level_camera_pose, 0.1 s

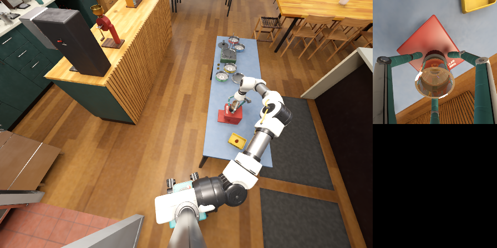R 403 926 639, 1 100 0, -98 0 -19, 72, tips 0 -42 199, 37 21 200, -37 21 200. Base. Camera 1087, 0 89 46, 100 1 0
R601731410501600500402500481072t500500500i500500500m500500500 B500500500

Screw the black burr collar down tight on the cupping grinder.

R601731410501600500432500426072
